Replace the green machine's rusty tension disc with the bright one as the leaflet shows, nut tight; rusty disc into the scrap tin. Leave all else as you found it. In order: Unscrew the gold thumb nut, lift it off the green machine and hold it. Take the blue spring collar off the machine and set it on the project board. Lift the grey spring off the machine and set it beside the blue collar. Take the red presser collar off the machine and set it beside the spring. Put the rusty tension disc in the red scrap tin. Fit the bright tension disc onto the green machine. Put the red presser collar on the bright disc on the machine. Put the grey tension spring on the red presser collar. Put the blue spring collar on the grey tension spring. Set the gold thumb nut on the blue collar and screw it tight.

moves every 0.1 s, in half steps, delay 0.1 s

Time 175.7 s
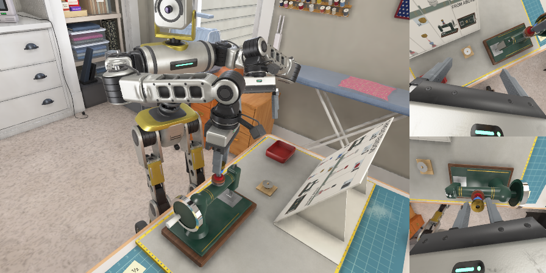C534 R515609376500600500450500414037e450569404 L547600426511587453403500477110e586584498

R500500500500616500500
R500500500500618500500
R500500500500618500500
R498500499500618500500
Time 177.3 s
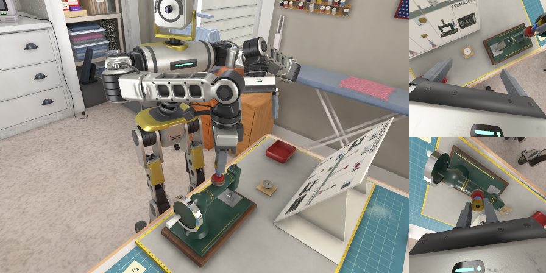C534 R515609376500600500494500600027e450568404 L547600426511587453403500477110e586584498

R500500500500406500500
R500500500500386500500
R500500500500382500500
R501500498500382500500
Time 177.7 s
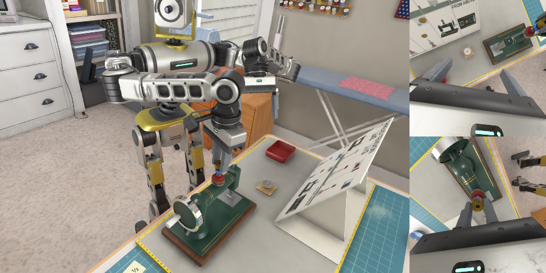C534 R515609376500600500439500579027e450568404 L547600426511587453403500477110e586584498

R501500498500382500500
R501500498500382500500
R501500498500382500500
R501498498500382500500
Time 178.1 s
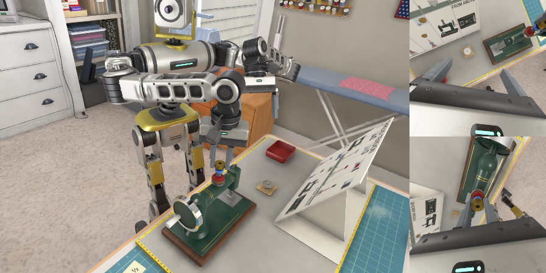C534 R515609376500600500400500501027e450569404 L547600426511587453403500477110e586584498

R501498498501382498500
R501498498501382498500
R501498498499382497500
R503498499501382498500
